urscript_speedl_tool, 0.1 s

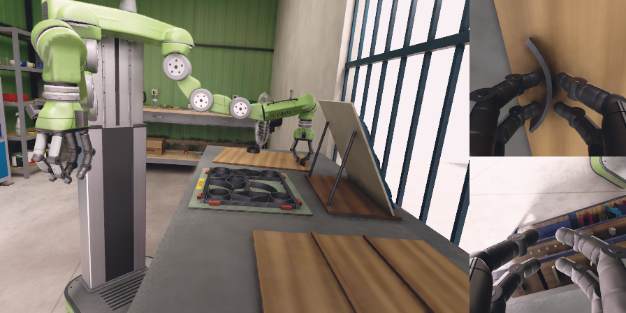R -337 188 592, 0 100 0, 28 0 96, 17, tips 18 -16 147, 18 17 147, -18 16 146, -18 -16 146. L 331 281 1353, 0 100 1, -96 0 26, 14, tips 18 15 146, 18 -15 147, -18 -15 146, -18 15 147. Base. Camera 314, 1 21 98, 100 -7 0

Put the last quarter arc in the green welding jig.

speedl(in_tool([0.000, 0.000, 0.000, 0.00, 0.00, 0.00]), a=5) # right
rq_move(221) # right
set_thumb([0.000, 0.000, 0.000]) # right
set_index([0.000, 0.000, 0.000]) # right
set_middle([0.000, 0.000, 0.000]) # right
set_ring([0.000, 0.000, 0.000]) # right
speedl(in_tool([0.001, -0.004, 0.014, 0.00, 0.00, 0.00]), a=5) # left
rq_move(247) # left
set_thumb([0.000, -0.010, 0.000]) # left
set_index([0.000, 0.011, 0.000]) # left
set_middle([0.000, 0.010, 0.000]) # left
set_ring([0.000, -0.012, 0.000]) # left
set_base([0.000, 0.000, 0.00])
